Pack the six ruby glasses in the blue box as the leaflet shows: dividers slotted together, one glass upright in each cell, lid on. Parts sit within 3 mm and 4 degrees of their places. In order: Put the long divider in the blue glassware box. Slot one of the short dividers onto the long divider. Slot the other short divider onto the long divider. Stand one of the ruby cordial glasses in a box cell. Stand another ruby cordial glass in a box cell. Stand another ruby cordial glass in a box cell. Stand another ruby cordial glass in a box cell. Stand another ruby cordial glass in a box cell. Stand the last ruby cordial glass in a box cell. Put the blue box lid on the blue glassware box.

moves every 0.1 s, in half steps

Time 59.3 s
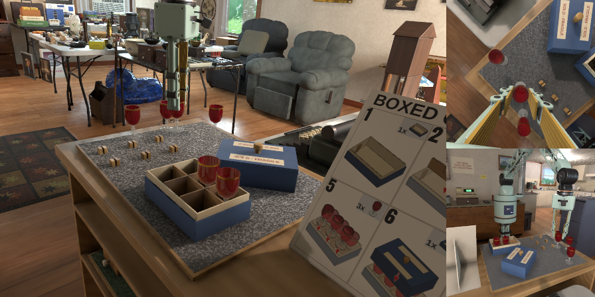C523 R470556465501600500479500402042e397406402

R514418437
R520432416
R526454401
R526466396
R526476393
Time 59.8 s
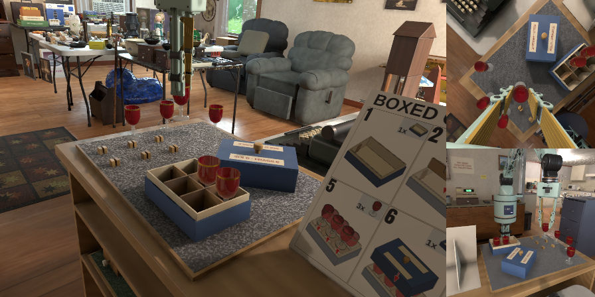C523 R476542441501600501479501402042e397389386

R528484391
R529490390
R529496390
R528498391
R526500396
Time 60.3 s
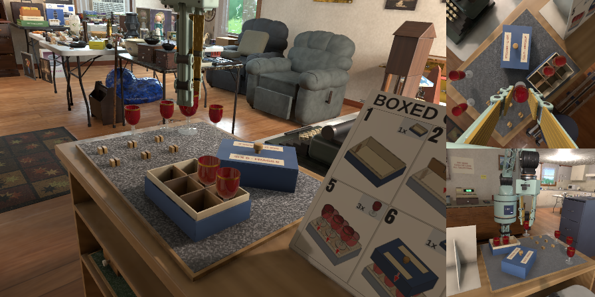C523 R483540412500600501479501402042e402382370

R521500408
R517498425
R514498449
R509500471
R504502486
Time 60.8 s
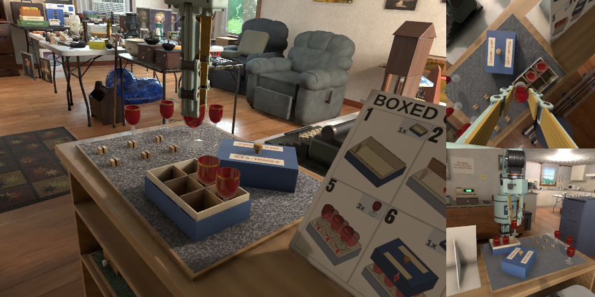C523 R487540398500600501479501402042e405379360

hold
hold
hold
hold
R500510500
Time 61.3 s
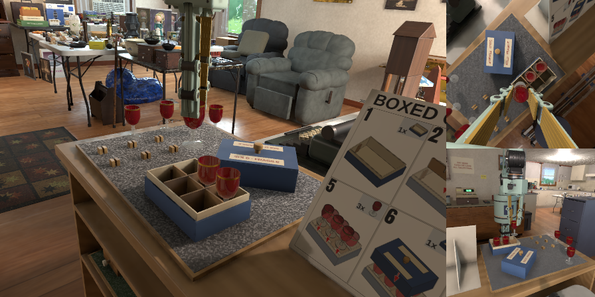C523 R487540397500600500479500402042e405379360

R500524500
R500546500
R500560500
R500568500
R500570500
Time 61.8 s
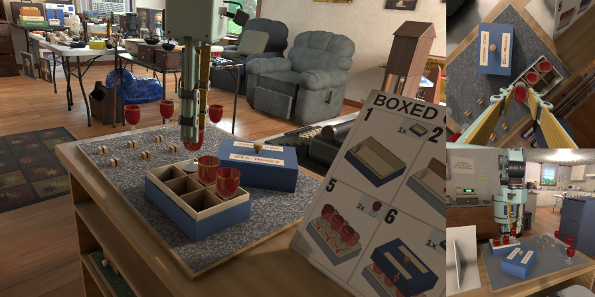C523 R487555397500600500479500402042e410387362

R498560501
R500548500
R500530500
R500520500
R500512500
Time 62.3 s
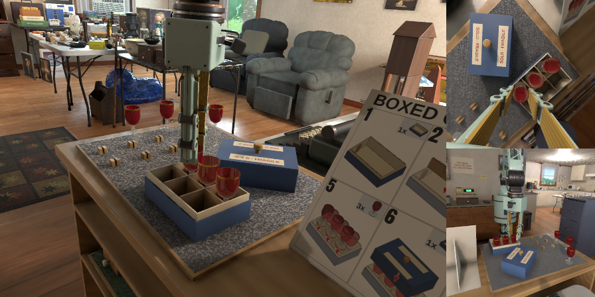C523 R487564397500600500479500402042e414393364

R499506498
R500502500
hold
hold
R500500500500500500514
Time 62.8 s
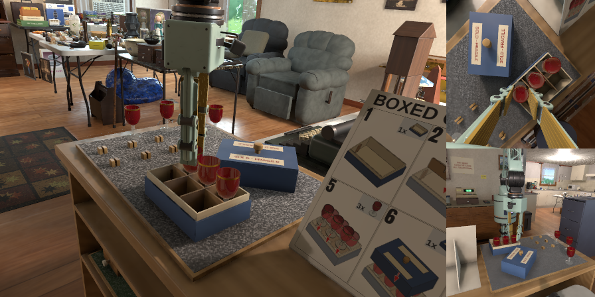C523 R487565397500600500479500402042e414394364

hold
hold
hold
R500492500
R500474500
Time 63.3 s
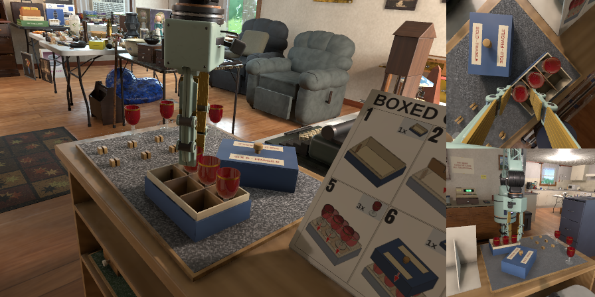C523 R487564397500600500479500402056e414393364

R500458506
R502450517
R507460544500498500500
R510474579500494500500
R512490606500492500500
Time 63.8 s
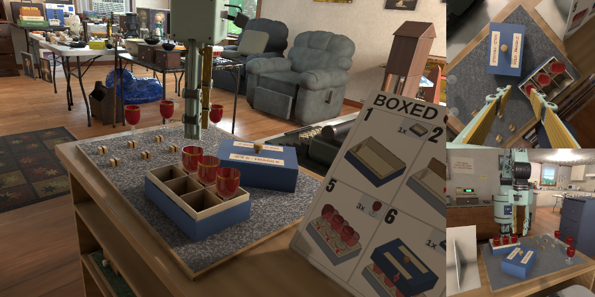C523 R488554409500600500482500402056e410390367

R514500617498492501500
R514502617500492500500
R514502617502490499500
R514502617502490499500
R516502619503490497500
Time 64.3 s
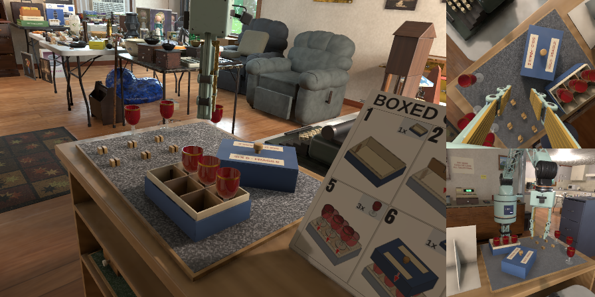C523 R492554440499600498490498401056e409404384

R517506617503490497500
R514504614504490499500
R514506617504492499500
R514508617503492497500
R513508610503492497500
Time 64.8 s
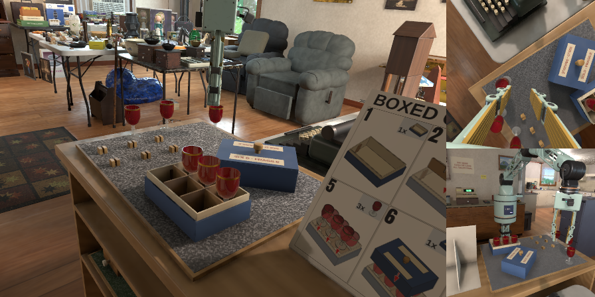C523 R496554470499600498498498400056e410426401

R513514592503494497500
R509516566
R507518539
R504516517
R501508504
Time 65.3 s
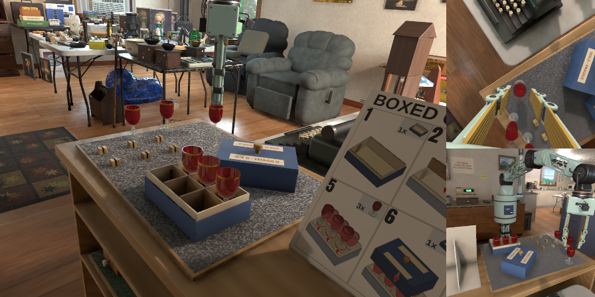C523 R497557482500600499500499400056e410445409

R501502502
hold
hold
hold
R500508500
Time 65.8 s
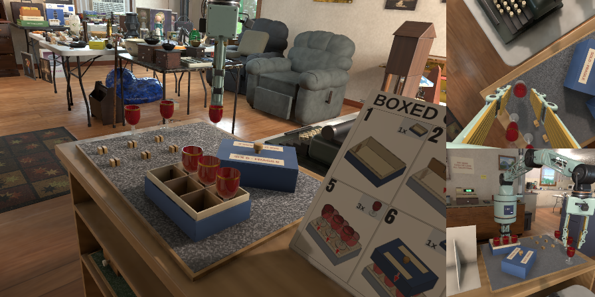C523 R497557482500600500500500400056e410443409

R500518500
R498532501500498500500
R500538503
R501532502
R503520500
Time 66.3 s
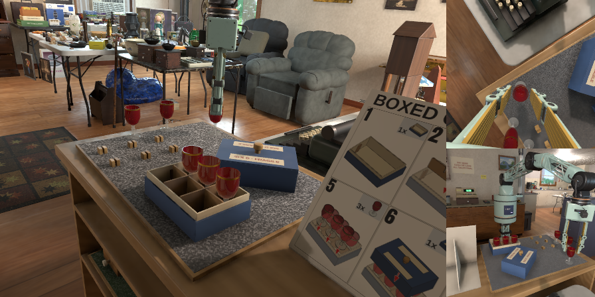C523 R497565482500600499500499400056e411448409

R500508500
hold
hold
R500498500500500500483
hold
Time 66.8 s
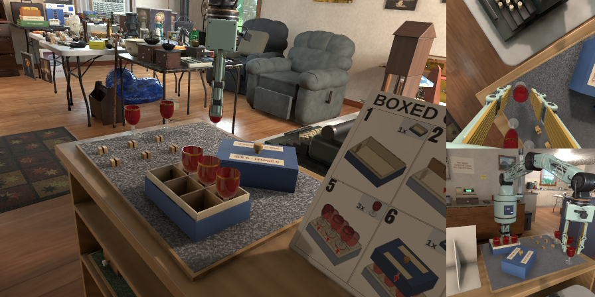C523 R497566482500600500500500400056e411448409

hold
hold
hold
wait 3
R499484498
R499464496
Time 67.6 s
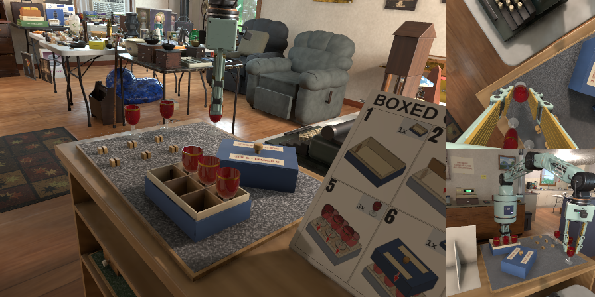C523 R497564482500600500500500400042e410448409

R499436480
R500420460
R498420433
R498432415
R497450402
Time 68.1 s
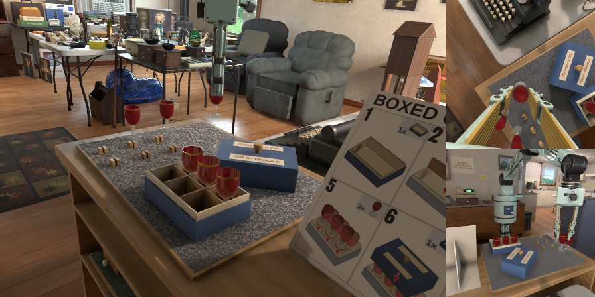C523 R497546467501600501501501400042e408423400

R497458396
R498470393
R496476392
R497482389
R497484389
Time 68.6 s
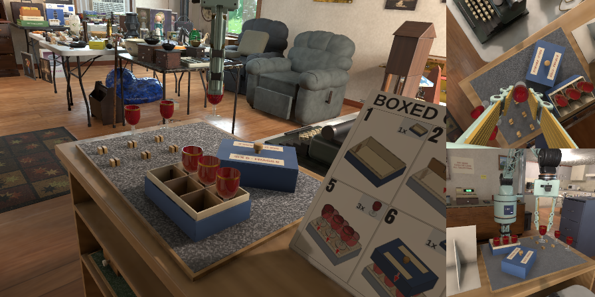C523 R496539438501600501501501400042e407400384

R498488391
R498490391
R498494391
R497496389
R497496389
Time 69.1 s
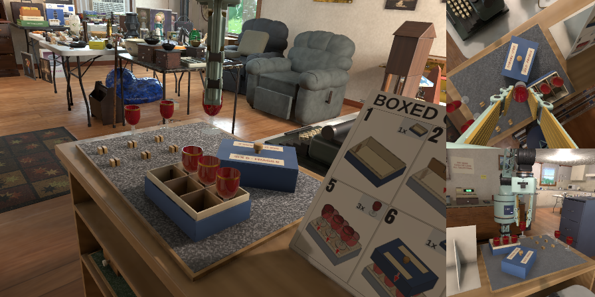C523 R495538410501600501500501400042e407387367

R497498389
R498500391
R498500391
R496502392
R496502395
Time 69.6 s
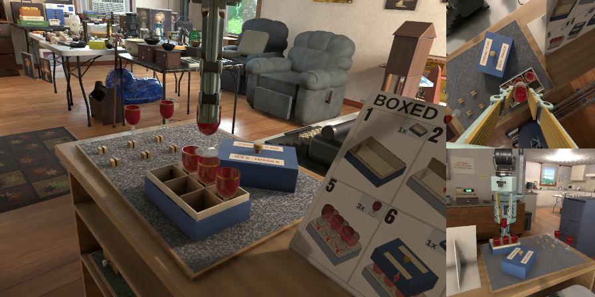C523 R494538381501600501501501400042e408379351

R498506409
R500506426
R499508453
R498510473
R499506490
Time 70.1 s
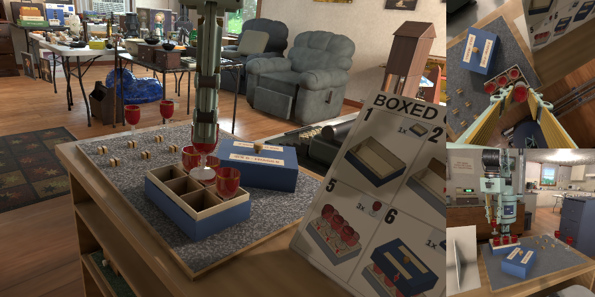C523 R493540366500600500500500400042e409376342

hold
hold
hold
R500512500
R500526500
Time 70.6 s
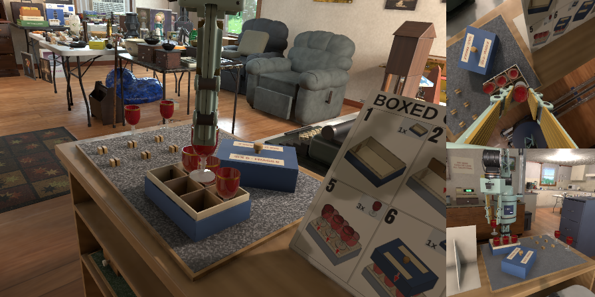C523 R493541366500600500500500400042e409377342

R500546500502500499500
R500560500
R500570500
R500570500
R497560500
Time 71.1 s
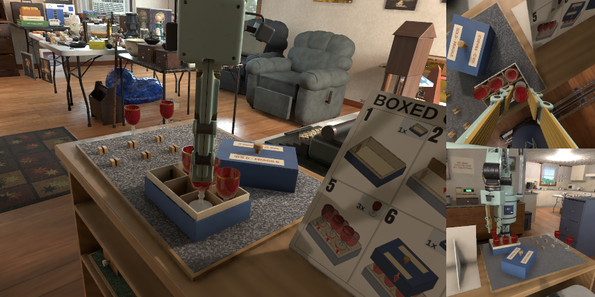C523 R493558366500600500500500400042e416386344

R500548500
R500532500
R500520500
R498510501
R500508500
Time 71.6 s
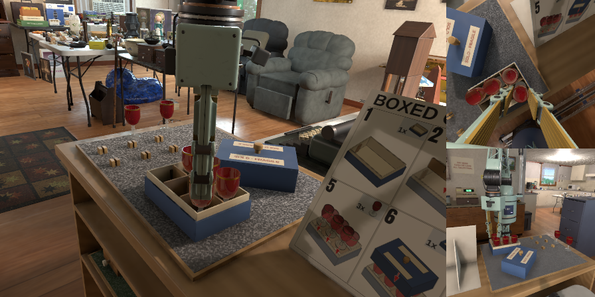C523 R493565366500600500500500400042e419391345

R500504500
hold
hold
hold
R500500500500500500514
hold
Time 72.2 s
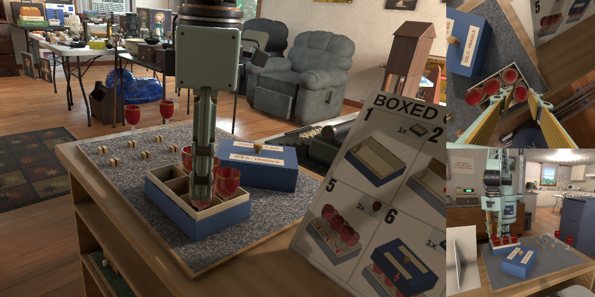C523 R493565366501600500500500400042e419391345

hold
hold
hold
hold
R500492500
R500478500
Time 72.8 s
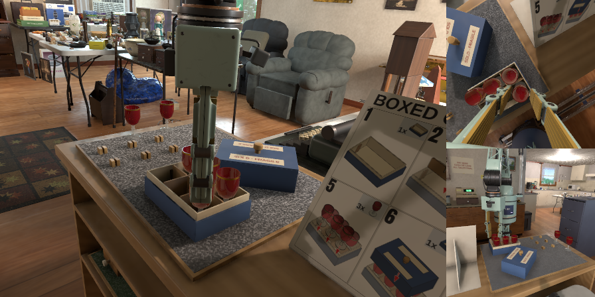C523 R493565366501600500500500400056e419390345

R498462504
R494454511
R482458531
R466472559
R454486585498500501500
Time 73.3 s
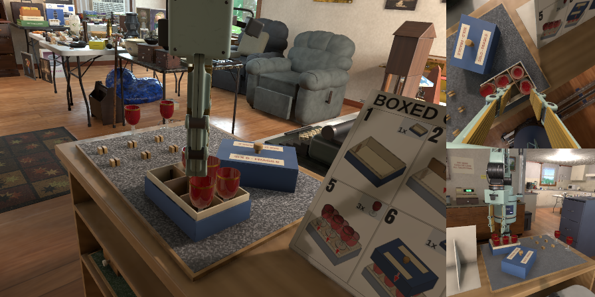C523 R490555373501600501500501400056e413383348

R448494593
R445498595
R446500594
R448500596
R446500597
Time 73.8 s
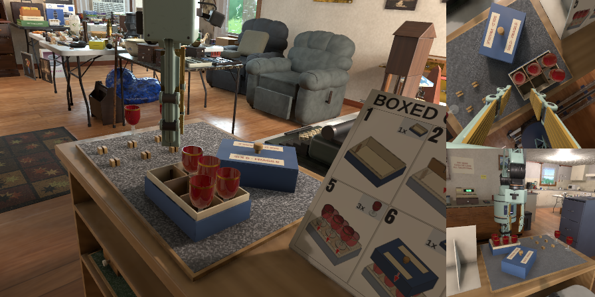C523 R476554398501600499500499400056e405381364

R445500595
R445500595
R446500594
R448500596
R448500596
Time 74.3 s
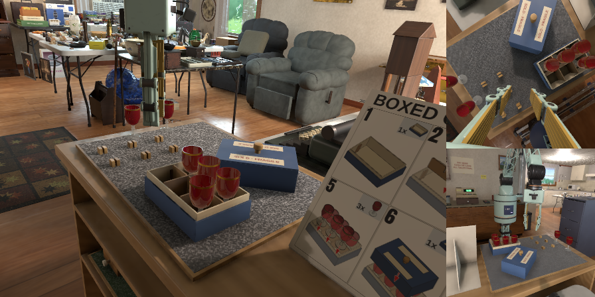C523 R461554423501600499500499400056e396382380

R446502597
R445502595
R445502595
R446504594
R446504594
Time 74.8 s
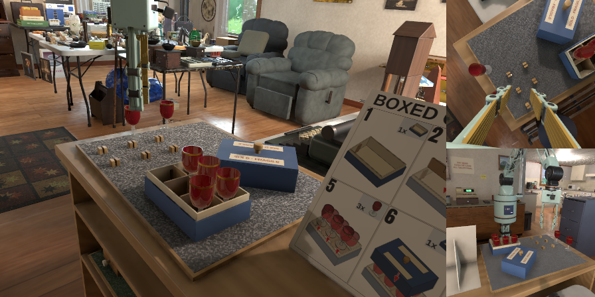C523 R447554448501600499500499400056e386384395

R451506584
R461506571
R474510549
R485514529
R494512511
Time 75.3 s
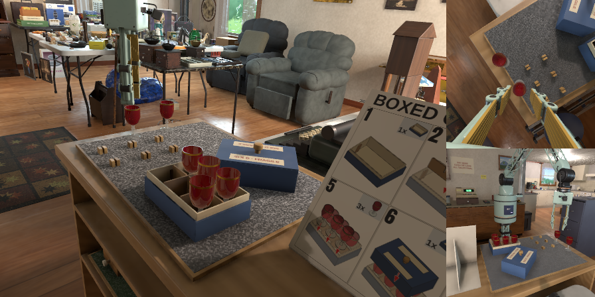C523 R438557465501600499500499400056e381389405

R498506501
hold
hold
hold
R500508500
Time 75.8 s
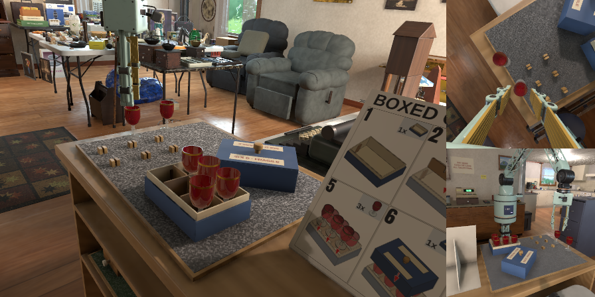C523 R438557465500600500500500400056e381389405

R500520500
R500532500
R500538500
R500532500
R500522500
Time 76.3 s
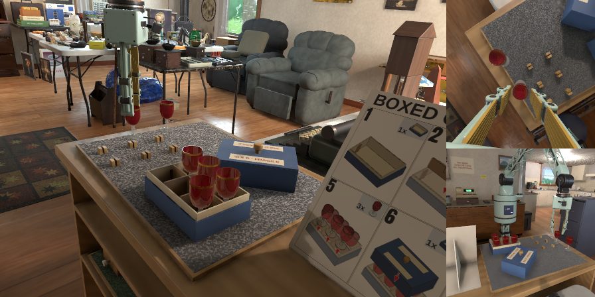C523 R438565465500600500500500400056e383394407

hold
R500502500
hold
R500500500500500500483
hold
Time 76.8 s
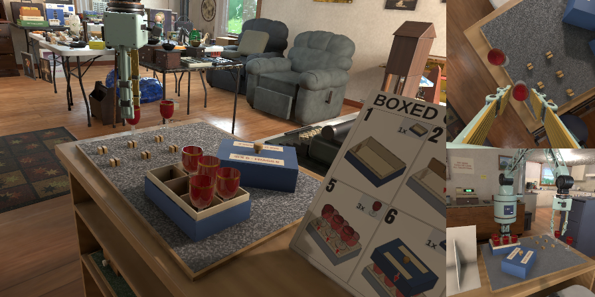C523 R438566465500600500500500400056e383394407

hold
hold
hold
hold
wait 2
R502482499
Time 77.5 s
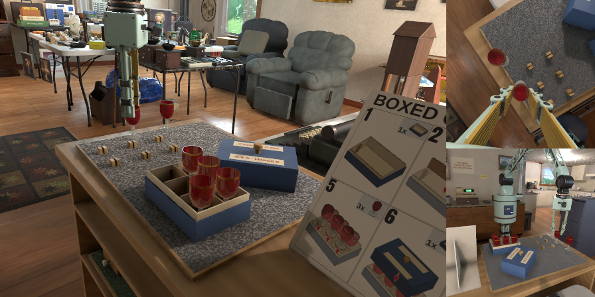C523 R438566465500600500500500400042e383394407

R502460496
R510430481
R520416462501502502500
R534420439501504502500
R541432419498504501500
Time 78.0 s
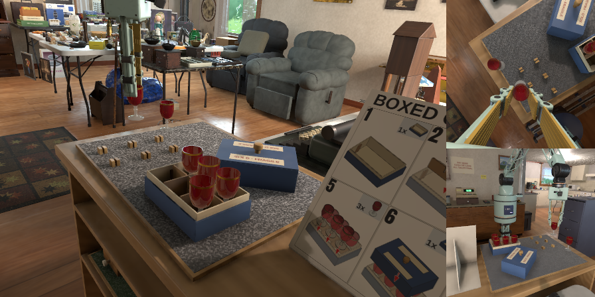C523 R443548455501600501499501400042e381382398

R548452408497504503500
R551462403
R553474399498504501500
R553478399
R553484396497504500500
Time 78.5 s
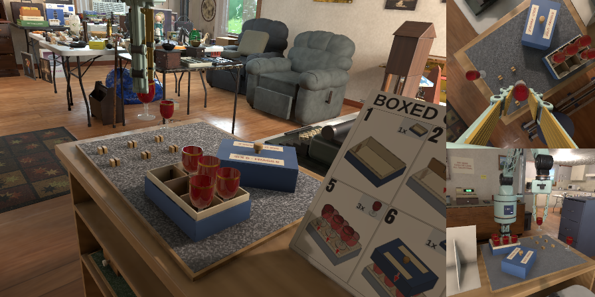C523 R456539429500600502496502400042e387373380

R554490398497504500500
R556492396497504500500
R554496398497504500500
R554498398497504500500
R554500398496504498500
